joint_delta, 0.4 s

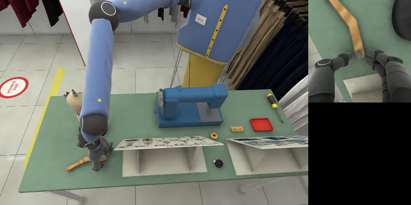R joints 99 9 -126 56 -66 26 -60, 997 -97 28, 0 0 -100, -94 -34 0, 36, tips 0 -30 177, 15 28 178, -15 29 178. Torso joints 628. Base. Camera 1094 238 904, -49 -30 -82, -55 83 3

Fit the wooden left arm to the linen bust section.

R496500500500503497501501t500500500i500500500m500500500
